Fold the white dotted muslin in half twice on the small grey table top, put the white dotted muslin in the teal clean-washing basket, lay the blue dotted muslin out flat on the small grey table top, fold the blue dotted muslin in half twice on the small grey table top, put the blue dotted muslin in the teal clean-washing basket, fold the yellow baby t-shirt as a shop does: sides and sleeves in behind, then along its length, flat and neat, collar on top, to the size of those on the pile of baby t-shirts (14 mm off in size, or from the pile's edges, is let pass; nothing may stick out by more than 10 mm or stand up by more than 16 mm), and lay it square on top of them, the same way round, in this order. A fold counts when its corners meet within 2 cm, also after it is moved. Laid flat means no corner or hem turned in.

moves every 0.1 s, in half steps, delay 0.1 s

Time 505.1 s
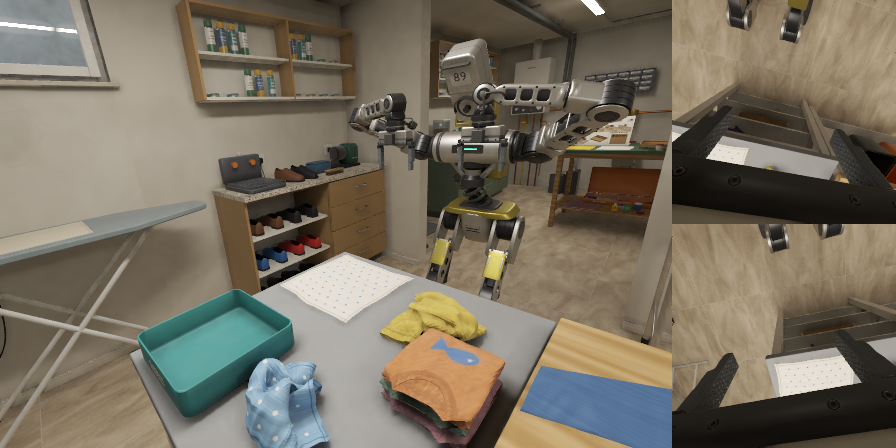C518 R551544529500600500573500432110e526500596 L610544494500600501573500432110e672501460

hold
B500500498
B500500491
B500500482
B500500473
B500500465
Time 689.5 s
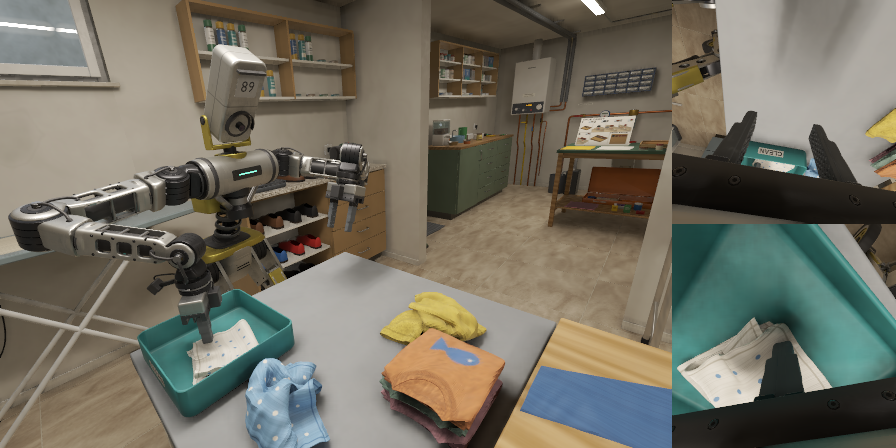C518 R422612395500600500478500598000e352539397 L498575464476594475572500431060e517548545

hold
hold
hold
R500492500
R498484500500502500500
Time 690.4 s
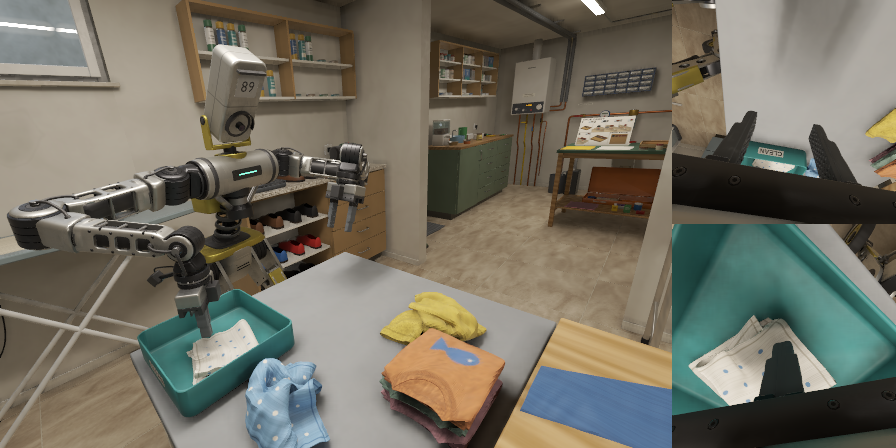C518 R422606394500600499490501599000e351538397 L498575464476594475572500431060e517548545

R492490490500536500508
R490494490500536500511
R489496488500534500500
R491498488502534500510
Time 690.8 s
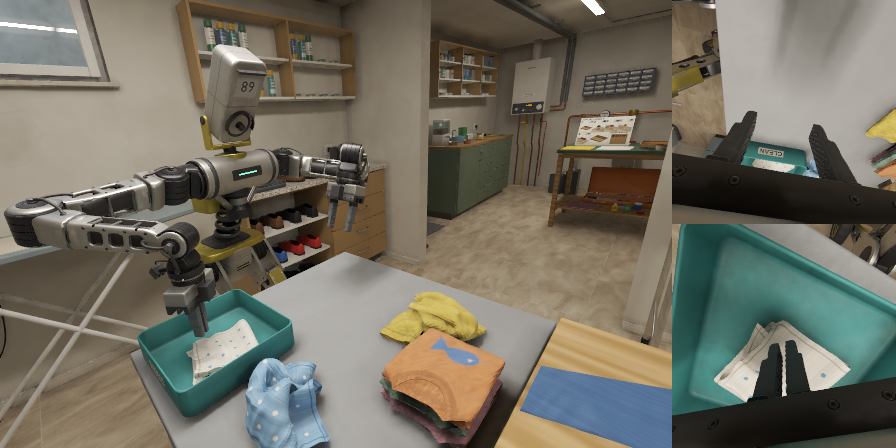C518 R420605392500600499516501599011e349537398 L498575464476594475572500431060e517548545

R491498488502536500500
R491498488500536500504
R491498488498536500500
R491500488500534500504
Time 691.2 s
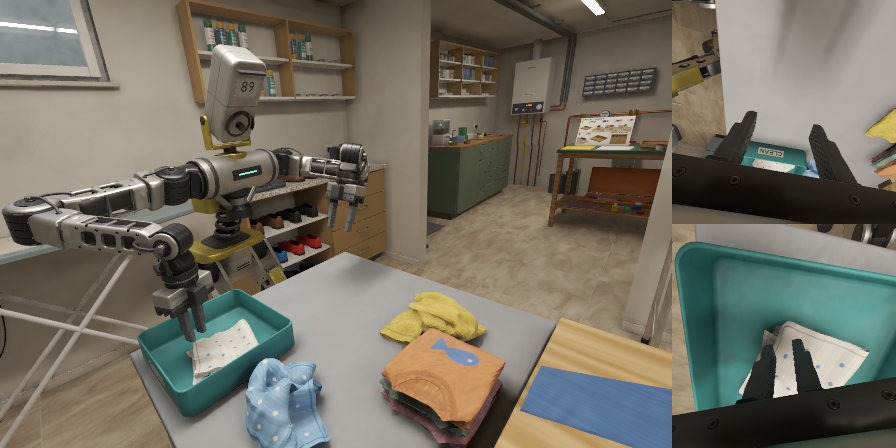C518 R418604390500600500542500591020e348536399 L498575464476594475572500431060e517548545

R492502490502534500500
R492504490502536498504
R492506490502536498500
R492508490504534496503
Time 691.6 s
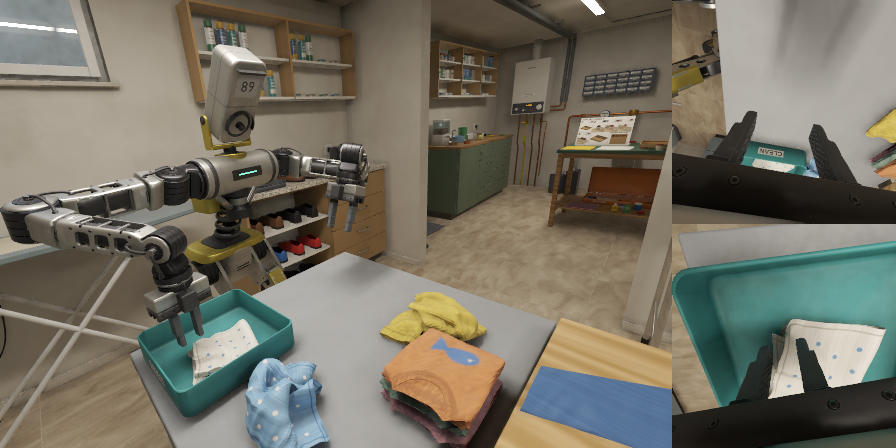C518 R416605388501600501564498577028e346535400 L498575464476594475572500431060e517548545

R494514492508534494500
R496516492508530494500
R498516496504518496500
R500514500
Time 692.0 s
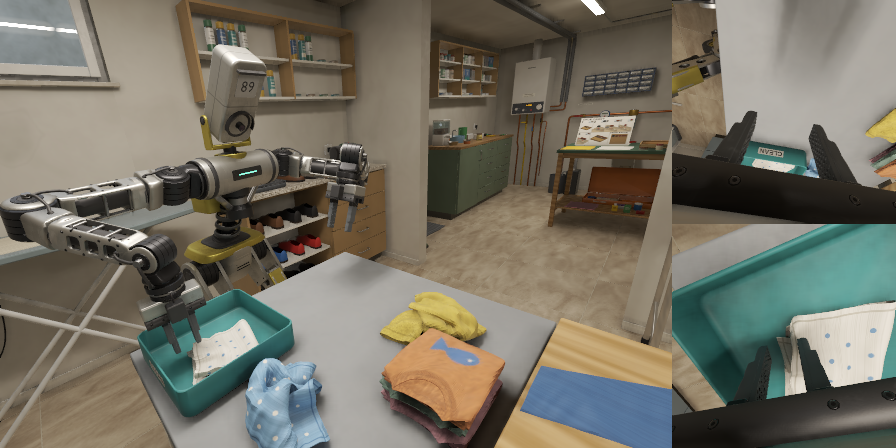C518 R415608386506600505578493562031e344535400 L498575464476594475572500431060e517548545

R500512502
R502510502500500500500
R502510500
R502512502
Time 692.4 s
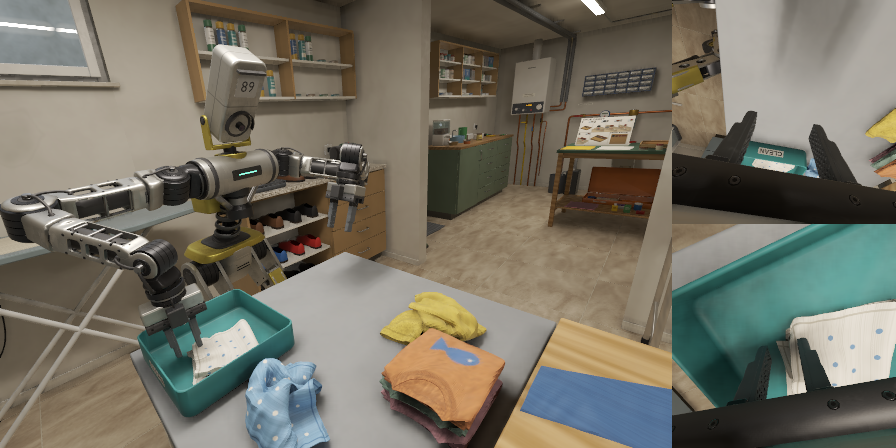C518 R416610386506600505579493561031e345535400 L498575464476594475572500431060e517548545

R500512502
R500510502
R502508500
R502506500
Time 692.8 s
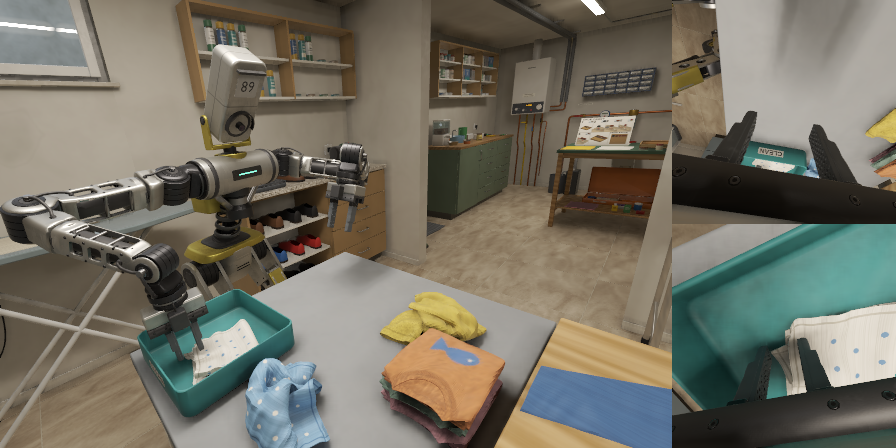C518 R416613387506600505579492561031e346536400 L498575464476594475572500431060e517548545

R500504500
hold
hold
R500500500492500510500
R500498500485500521500
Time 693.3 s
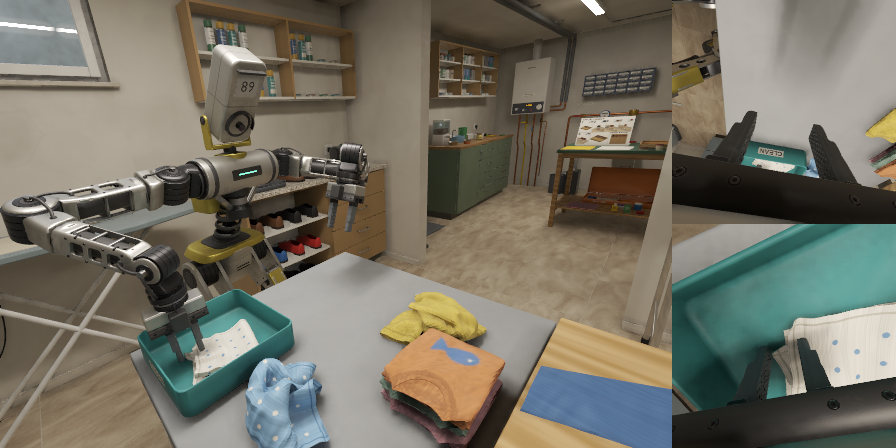C518 R416613387503600503579496561031e347536399 L498575464476594475572500431060e517548545

R500496502481500525500
R500496502479500525500
R500496500479500527500
R502496500479500525496
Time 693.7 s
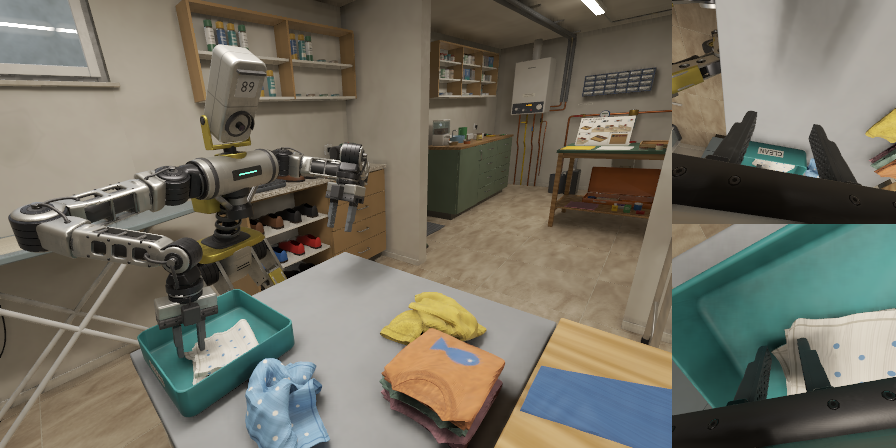C518 R416611387485598488578519560031e354540396 L498575464476594475572500431060e517548545

R502498502483500521500
R502498502489500515496
R502500502494500508500
R502504502500500502497
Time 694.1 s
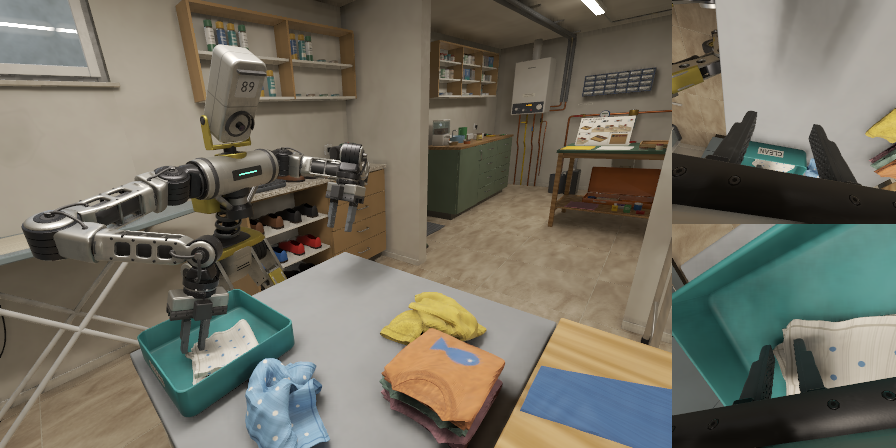C518 R417611387475595480575532558023e360543394 L498575464476594475572500431060e517548545

R500506502508500490490
R500506500515500479500
R500506500521500475508
R500506500521500475507
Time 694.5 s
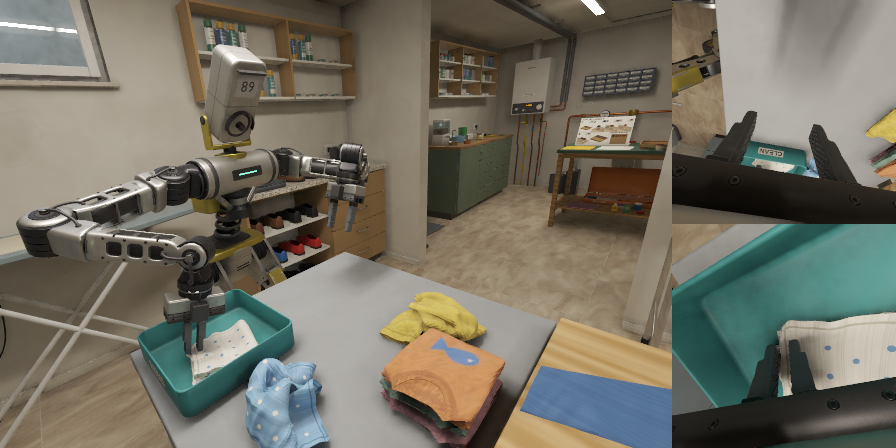C518 R417612387487599489578517560013e354541396 L498575464476594475572500431060e517548545

R500506500521500475500
R500506502521500475505
R502504502521500475500
R502504502519500475503
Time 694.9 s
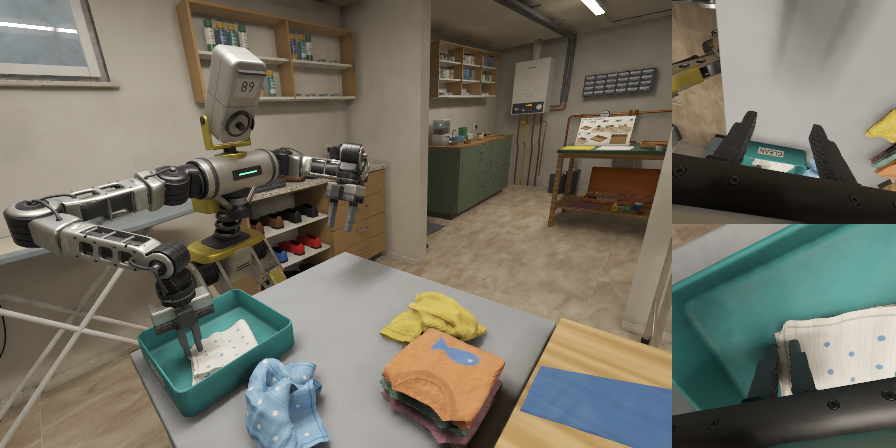C518 R417612388505600504579493561018e347536399 L498575464476594475572500431060e517548545

R502504500513500483496
R502504502508500492494
R504504504
hold
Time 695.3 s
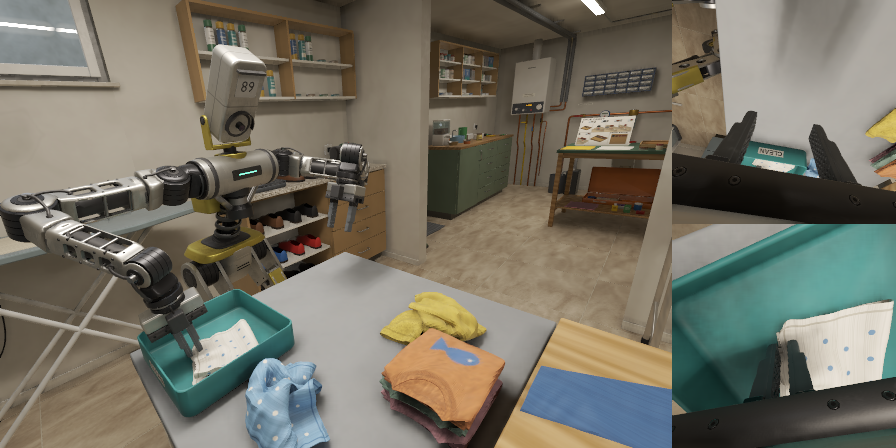C518 R417612388514598511578482560010e344535401 L498575464476594475572500431060e517548545

hold
hold
R502502502498500504496
R502500502494500506495
R502500504492500508500
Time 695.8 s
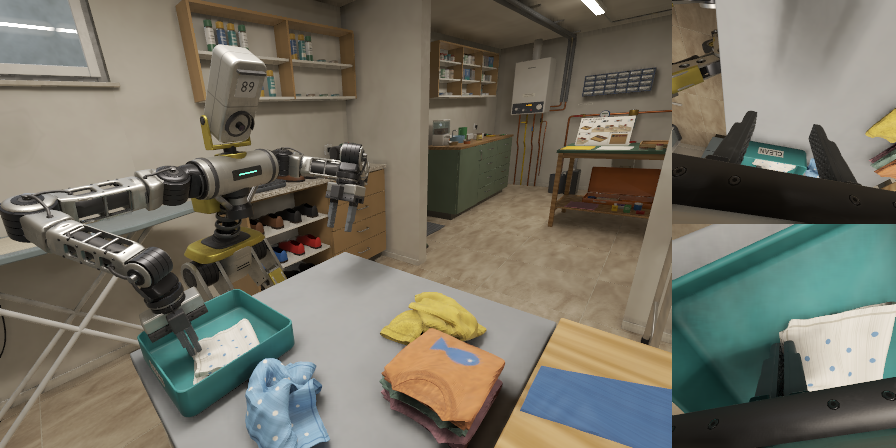C518 R418612388513599510578484560001e345535400 L498575464476594475572500431060e517548545

R502500504494500508500
hold
hold
hold
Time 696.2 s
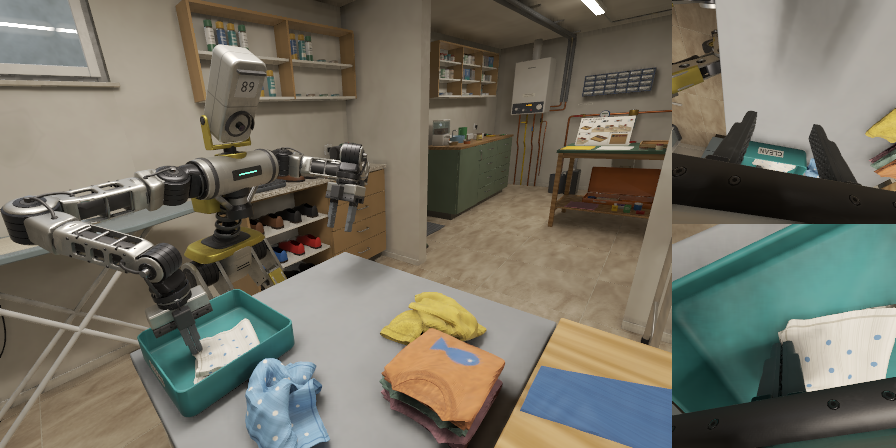C518 R418612388508599506579489561001e346536400 L498575464476594475572500431060e517548545

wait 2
R500500500498500500506
R500500498498500502511
R498498498
R498496498498500504508
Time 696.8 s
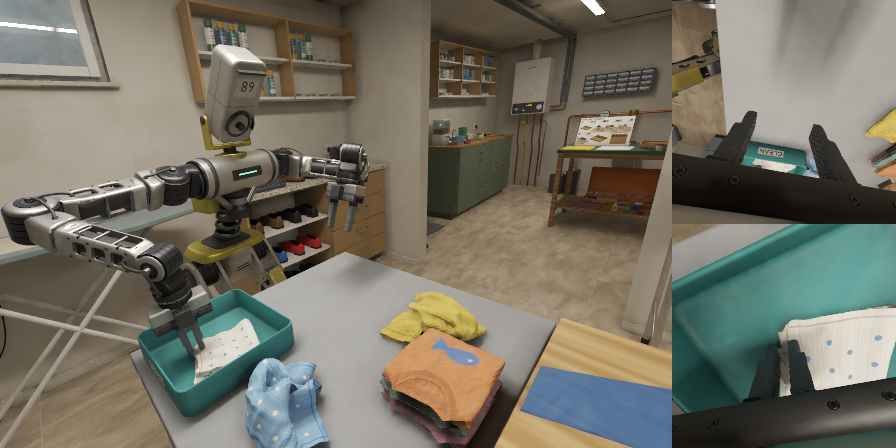C518 R418612388507600506579491561012e346536399 L498575464476594475572500431060e517548545

R498496498496500504500
R500496498496500504504
hold
R500498498498500502503
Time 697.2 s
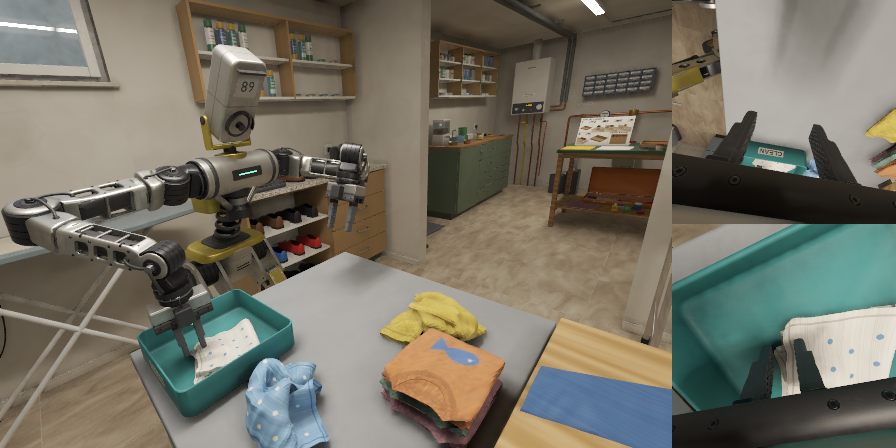C518 R418611388505600504579494561024e347537399 L498575464476594475572500431060e517548545

R500494498498498502500
R500488498498494504508
R498482500496490504500
R498478500494488504516
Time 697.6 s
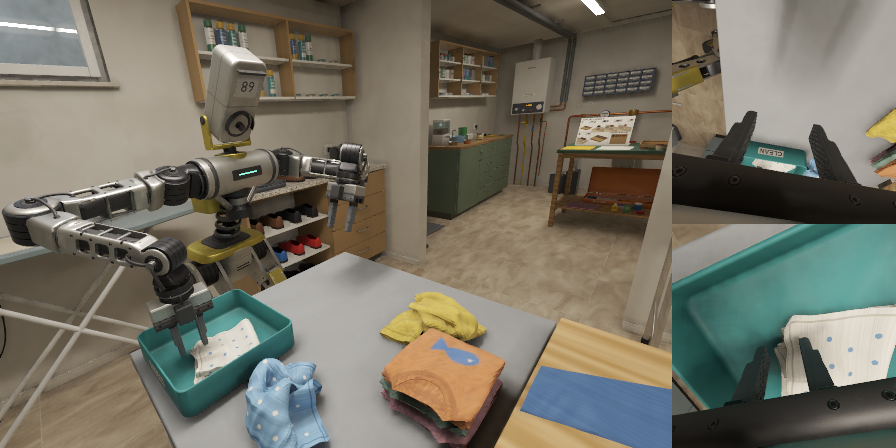C518 R418609388502600502577497564035e347537399 L498575464476594475572500431060e517548545

R502476500496482504500
R506478500498476502516
R510484502500474502500
R512490501500476500508
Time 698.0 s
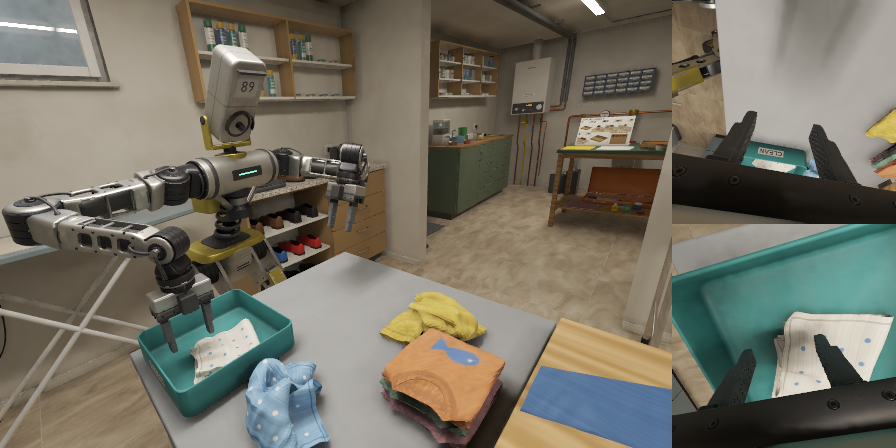C518 R418604388500600500565500576067e348537398 L498575464476594475572500431060e517548545

R512494501500480500500
R510496502500484500500
hold
hold
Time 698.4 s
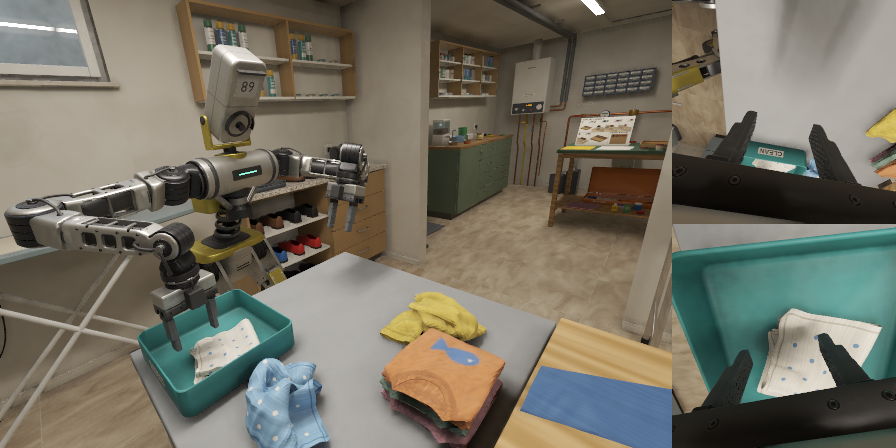C518 R421603388500600500556500583075e350537398 L498575464476594475572500431060e517548545

hold
R498502498500492500500
R496502496500484498500
R494500496500478496500
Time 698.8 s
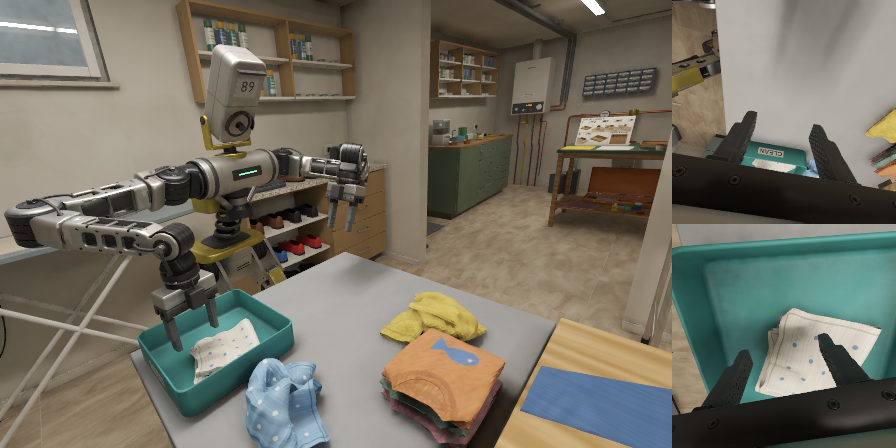C518 R420603388501600500551500586075e349537398 L498575464476594475572500431060e517548545

R492500496500472496500
R492500496500468496500
R492502494500466496500
R492502494500466496500
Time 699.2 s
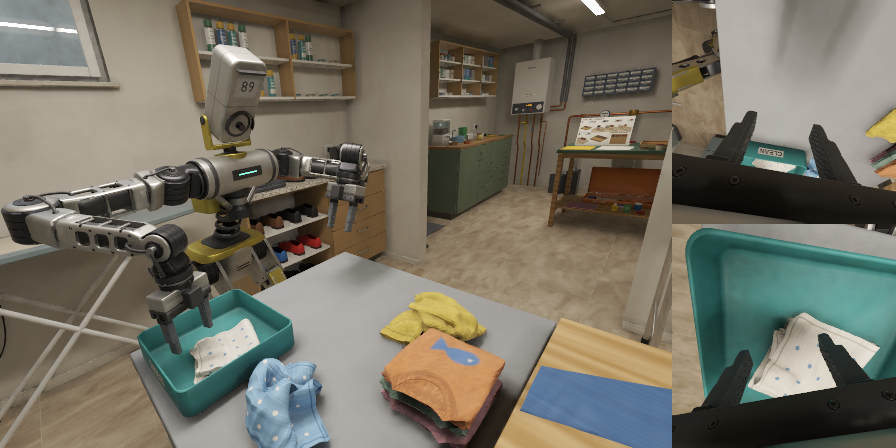C518 R418604387504600500527499596075e347536399 L498575464476594475572500431060e517548545

R492500494500466496497
R492500494500466496500
R492500494500466496500
R490502494500466496500
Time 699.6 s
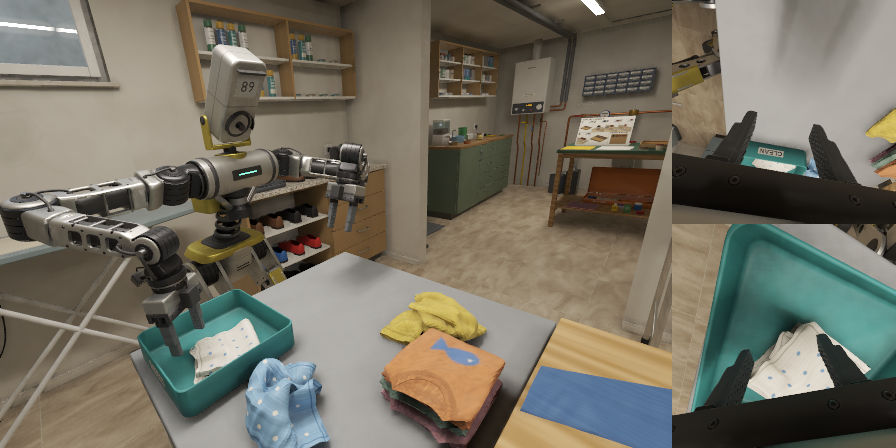C518 R417604385507600501505498600072e344534401 L498575464476594475572500431060e517548545

R490502496500466496500
R492502496500466496500
R492500494500466496500
R492500494502466494500
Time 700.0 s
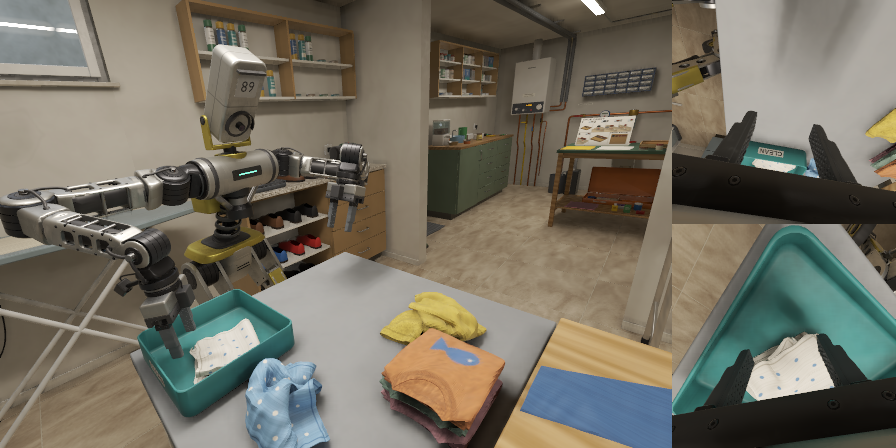C518 R414604384509599504476499597072e342533402 L498575464476594475572500431060e517548545

R492500494502466494500
R492500494500468496500
R492500496498470496500
R494500496500474496500
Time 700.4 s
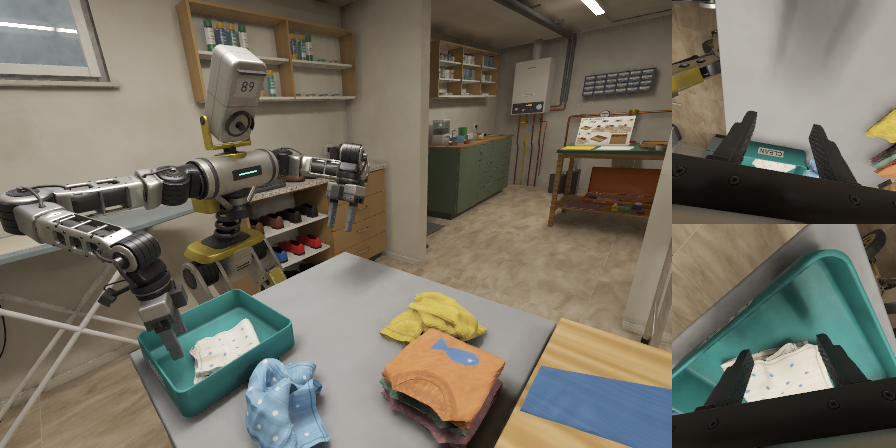C518 R413604383512599506457500590072e340532403 L498575464476594475572500431060e517548545

R496502498500482498500
R498502498500490500500
hold
hold
